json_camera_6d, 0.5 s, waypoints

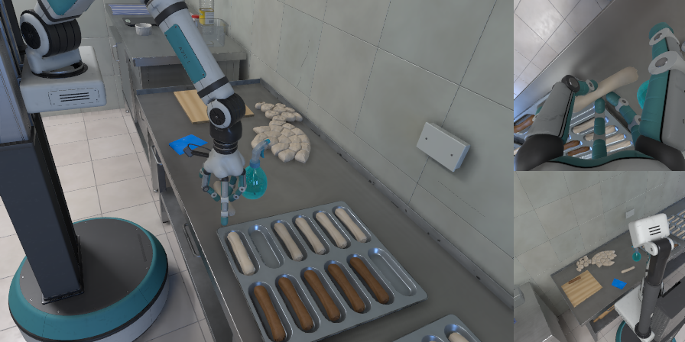R -88 65 965, -8 81 58, 92 -17 35, 22, tips 0 -18 146, 99 -32 140, 12 16 147, -11 16 147, -100 -32 140. Base. Camera 1467, 8 -81 -58
{"arm": {"position": [-0.088, 0.065, 0.965], "rotation": [-0.383, -0.565, 0.731, 0.921, -0.168, 0.352], "gripper": 0.022, "thumb": [0.000, -0.018, 0.146], "index": [0.099, -0.032, 0.140], "middle": [0.012, 0.016, 0.147], "ring": [-0.011, 0.016, 0.147], "little": [-0.100, -0.032, 0.140]}, "base": [0.000, 0.000, 0.000]}

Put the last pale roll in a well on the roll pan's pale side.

{"arm": {"position": [0.018, 0.137, 0.894], "rotation": [-0.383, -0.559, 0.736, 0.921, -0.168, 0.351], "gripper": 0.008, "thumb": [0.000, -0.014, 0.144], "index": [0.099, -0.032, 0.139], "middle": [0.010, 0.013, 0.145], "ring": [-0.009, 0.013, 0.145], "little": [-0.099, -0.032, 0.140]}, "base": [0.000, 0.000, 0.000]}
